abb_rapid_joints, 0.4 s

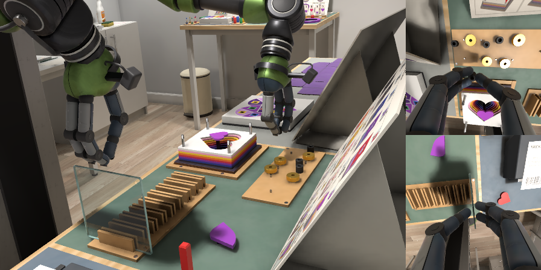R joints 4 -9 106 36 -97 91, 407 -188 167, 0 -7 -100, 0 -100 7, 7, tips 0 -13 145, 12 11 147, -12 11 147. L joints 4 13 65 35 -86 76, 528 205 79, 1 8 -100, -9 -99 -8, 4, tips 0 11 145, 12 -9 146, -12 -10 147. Torso joints 827. Base. Camera 850 -637 414, -48 80 -36, 87 49 -8
T_ROB_R: MoveAbsJ [4.0,-8.9,105.6,36.3,-97.4,90.6], vmax, fine, tool0;
T_ROB_R: g_MoveTo 6.9;
T_ROB_R: Set_thumb [0.0,-12.7,145.2];
T_ROB_R: Set_index [11.5,11.3,146.6];
T_ROB_R: Set_middle [-11.5,11.2,146.6];
T_ROB_L: MoveAbsJ [4.5,13.3,65.4,34.9,-85.8,75.6], vmax, fine, tool0;
T_ROB_L: g_MoveTo 3.5;
T_ROB_L: Set_thumb [0.0,11.4,144.8];
T_ROB_L: Set_index [11.5,-8.6,146.2];
T_ROB_L: Set_middle [-11.5,-9.8,146.5];
Set_torso [827.0];
Set_base [0.0,0.0,0.0];

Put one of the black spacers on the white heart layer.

T_ROB_R: MoveAbsJ [4.0,-8.7,105.4,36.3,-97.3,90.7], vmax, fine, tool0;
T_ROB_R: g_MoveTo 6.8;
T_ROB_R: Set_thumb [0.0,-12.8,145.2];
T_ROB_R: Set_index [11.5,10.6,146.8];
T_ROB_R: Set_middle [-11.5,10.6,145.7];
T_ROB_L: MoveAbsJ [-7.2,1.4,83.6,35.3,-84.7,88.4], vmax, fine, tool0;
T_ROB_L: g_MoveTo 0.0;
T_ROB_L: Set_thumb [0.0,5.9,142.4];
T_ROB_L: Set_index [11.5,-4.8,144.3];
T_ROB_L: Set_middle [-11.5,-4.4,144.3];
Set_base [0.1,0.0,0.0];
